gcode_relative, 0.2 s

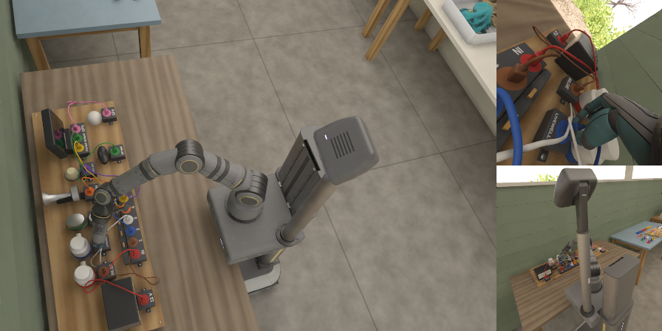R 595 -20 69, 20 -8 -98, 36 93 0, 2, tips 9 30 103, 16 51 105, 6 37 53. Base. Camera 480 496 1556, -30 -39 -87, -93 32 17

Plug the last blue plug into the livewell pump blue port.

G91 G1 X-0.2 Y-0.8 Z0.2 A1.0 B-0.3 C0.0 S0.0
M100 (thumb) 0.2 1.7 -0.9
M100 (index) 0.2 -2.1 -1.4
